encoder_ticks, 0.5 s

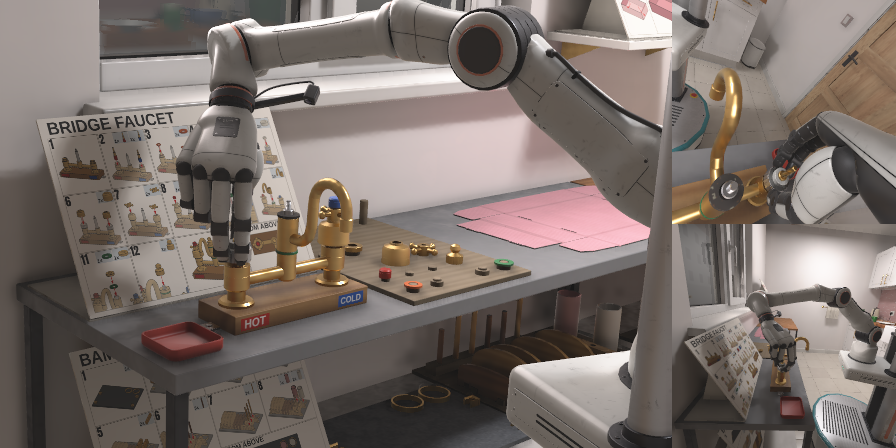R joints -34 49 53 -8 120 -162, 512 439 114, -1 1 -100, -90 44 1, 29, tips 21 39 176, 34 92 178, 9 88 178, -14 61 79, -31 59 72. Torso joints 407. Base. Camera -927 921 559, 88 -39 -26, -39 -92 4
1660,2605,2648,1952,3417,204,29,21,39,176,34,92,178,9,88,178,-14,61,79,-31,59,72,407,0,0,2048

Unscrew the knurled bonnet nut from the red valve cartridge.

1681,2511,2803,2105,3201,437,36,22,35,176,34,96,178,8,91,177,-13,61,79,-32,59,72,407,0,0,2048
